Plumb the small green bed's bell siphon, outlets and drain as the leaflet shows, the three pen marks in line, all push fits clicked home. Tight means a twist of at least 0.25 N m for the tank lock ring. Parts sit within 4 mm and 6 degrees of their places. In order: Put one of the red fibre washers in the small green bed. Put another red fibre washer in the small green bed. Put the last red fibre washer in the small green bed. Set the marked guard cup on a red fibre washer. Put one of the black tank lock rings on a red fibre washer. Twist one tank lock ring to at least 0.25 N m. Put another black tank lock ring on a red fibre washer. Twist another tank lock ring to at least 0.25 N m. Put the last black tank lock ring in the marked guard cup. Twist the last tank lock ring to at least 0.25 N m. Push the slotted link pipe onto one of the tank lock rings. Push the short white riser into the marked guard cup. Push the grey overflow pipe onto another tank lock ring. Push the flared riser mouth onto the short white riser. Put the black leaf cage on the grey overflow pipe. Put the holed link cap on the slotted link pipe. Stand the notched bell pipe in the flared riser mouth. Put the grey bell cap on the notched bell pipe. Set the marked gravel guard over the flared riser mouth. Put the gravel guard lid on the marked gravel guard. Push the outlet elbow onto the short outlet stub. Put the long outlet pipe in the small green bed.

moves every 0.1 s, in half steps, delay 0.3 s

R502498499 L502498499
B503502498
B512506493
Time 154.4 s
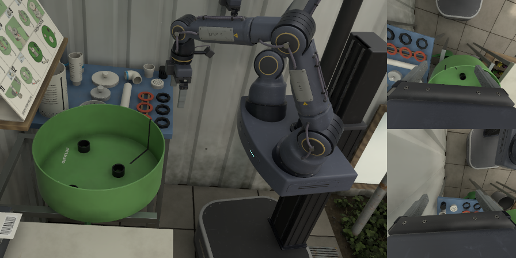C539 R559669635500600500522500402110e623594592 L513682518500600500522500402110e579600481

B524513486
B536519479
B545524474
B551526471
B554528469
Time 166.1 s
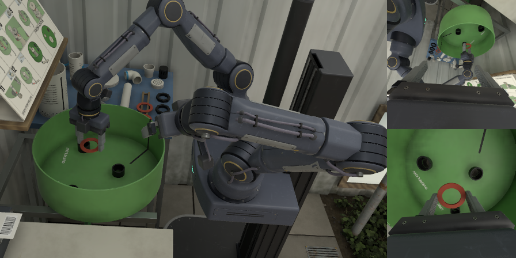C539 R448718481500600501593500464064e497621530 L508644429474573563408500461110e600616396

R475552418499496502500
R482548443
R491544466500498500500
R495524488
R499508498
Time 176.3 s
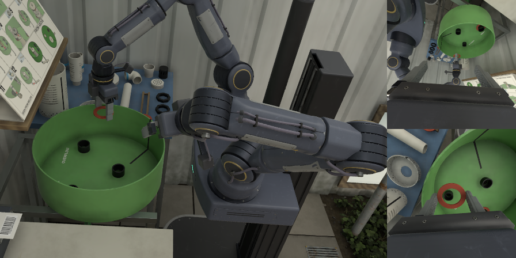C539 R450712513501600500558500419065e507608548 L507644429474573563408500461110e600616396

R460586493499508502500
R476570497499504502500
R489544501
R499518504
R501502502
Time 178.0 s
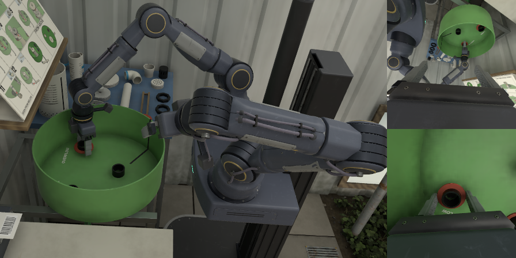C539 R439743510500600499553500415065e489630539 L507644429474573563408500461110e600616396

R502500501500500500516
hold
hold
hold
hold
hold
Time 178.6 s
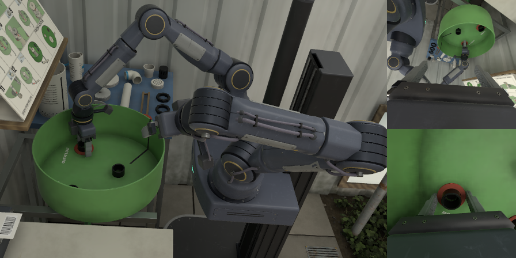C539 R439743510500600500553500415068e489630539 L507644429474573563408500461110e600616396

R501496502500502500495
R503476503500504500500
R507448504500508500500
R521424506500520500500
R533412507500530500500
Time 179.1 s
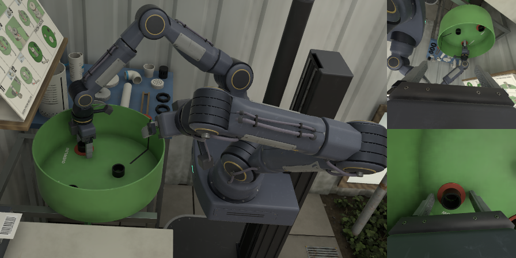C539 R439741510500600500552500414081e489629539 L507644429474573563408500461110e600616396

R545412510500534500500
R551416512500536500500
R556418515500536500500
R561420519498536499500
R565428528501536498500
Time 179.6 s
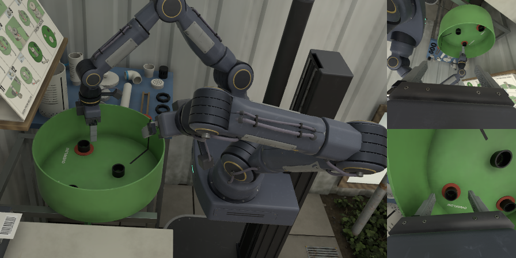C539 R449717513499600500524500403076e503612541 L508644429474573563408500461110e600616396

R564438538501536498500
R564452555500538500500
R559474572500536500500
R556492584501536498500
R553504587501536498500
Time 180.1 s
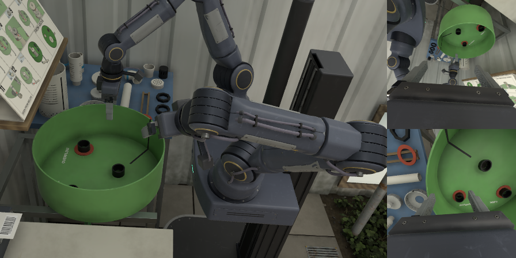C539 R466701523499600500490500400076e522598550 L508644429474573563408500462110e600616396

R553510587500536500500
R554516583500536500500
R550534576501536498500
R544554566501536498500
R532574548500534500500
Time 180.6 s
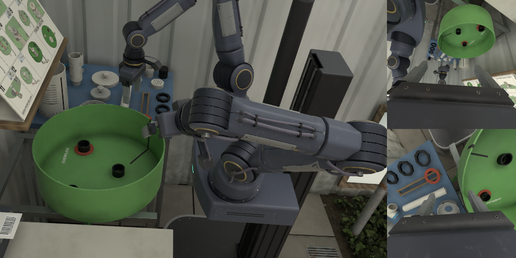C539 R478703543499600500461499408076e536594561 L508644430474573563408500461110e600616396

R522586533500536500500
R513590520500536500500
R509590513502532501500
R506576508502522501500
R501554502500510500500
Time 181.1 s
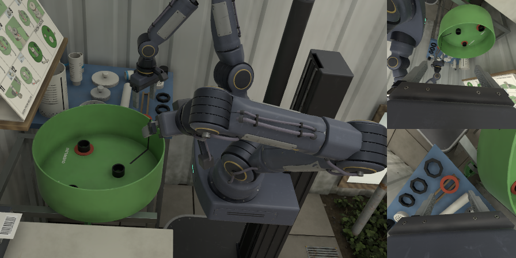C539 R486723555500600500433500426076e527597560 L508644430474573563408500461110e600616396

R502530501
hold
hold
hold
R498518499
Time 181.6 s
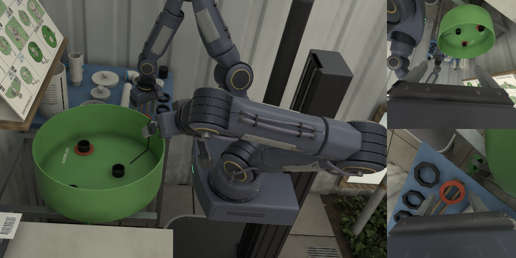C539 R486736556500600500426500433076e514604557 L507644430474573563408500461110e600616396

R498534501499502502500
R498526501
R502506501500500500500
R502500501
hold
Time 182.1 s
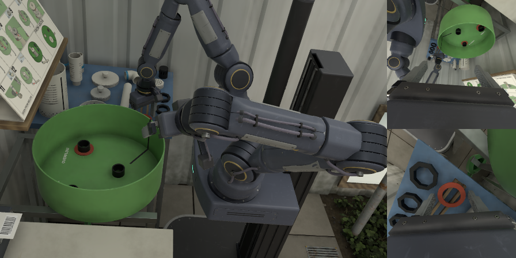C539 R486740556500600500425500434076e510607557 L507644430474573563408500461110e600616396

R502500501500500500485
R502498501
hold
hold
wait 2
R502496501
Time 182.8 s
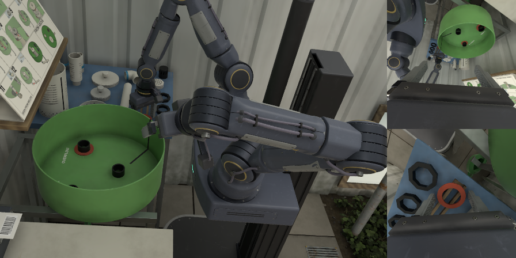C539 R486740556500600500425500434066e510607557 L508644430474573563408500461110e600616396

R501472498500496500500
R499446496500490500500
R499418489499480502500
R498404483500470500500
R498396477500466500500
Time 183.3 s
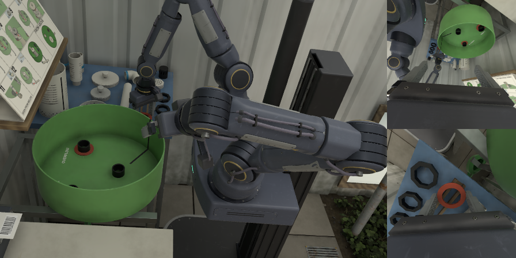C539 R486735555500600500427500431065e515603557 L507644430474573563408500461110e600616396

R496398470500466500500
R493408457501466498500
R488418439501464498500
R483440419500464500500
R481464403500464500500
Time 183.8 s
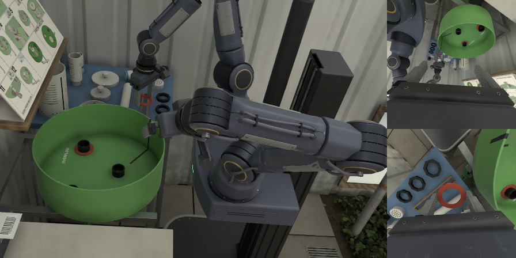C539 R485709548499600500451500413065e537594562 L508644430474573563408500461110e600616396

R481488397500464500500
R480508399498466499500
R480526399498466499500
R483538404500466500500
R484550408500464500500
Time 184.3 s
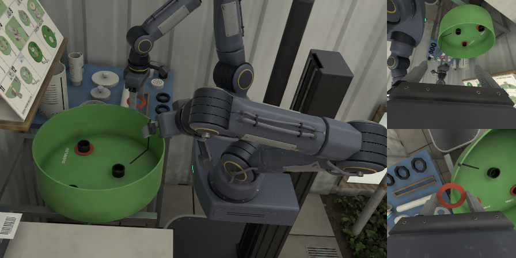C539 R479702520500600500485500401065e533594554 L508644430474573563408500461110e600616396

R484558415498466501500
R485566421498466501500
R485572425499466502500
R487576434500466500500
R491576443498468499500
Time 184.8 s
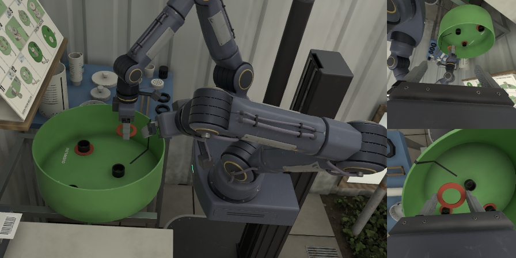C539 R475715498500600500514500401065e517602536 L508644429474573563408500461110e600616396

R494568461498478501500
R498554479499488502500
R500528494
R500508500
hold
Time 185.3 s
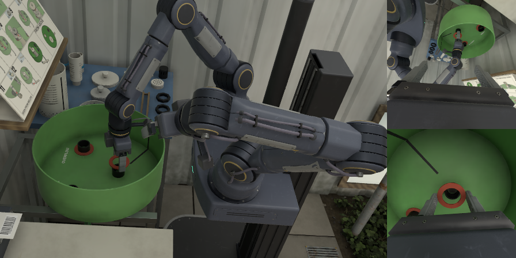C539 R472734485500600500537500407065e505615523 L507644429474573563408500461110e600616396

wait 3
R503498503
hold
hold
R501498502
hold
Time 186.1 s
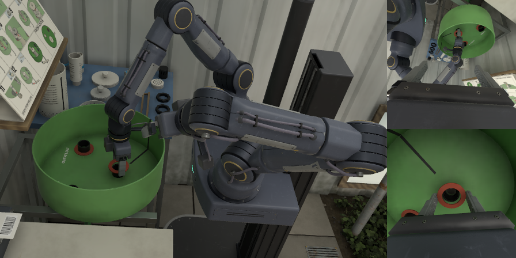C539 R472735485500600501537501407065e505615522 L507644429474573563408500461110e600616396

hold
R501502502498500499500
R499506502
R499516502
R501526502
R501532502
R501532502
R501520502
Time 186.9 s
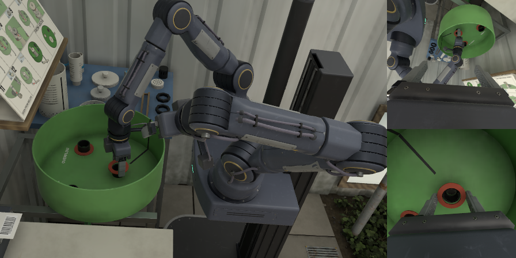C539 R472738485500600500537500407065e503617521 L507644429474573563408500461110e600616396

hold
R502500501
hold
R502500501498500499516
hold
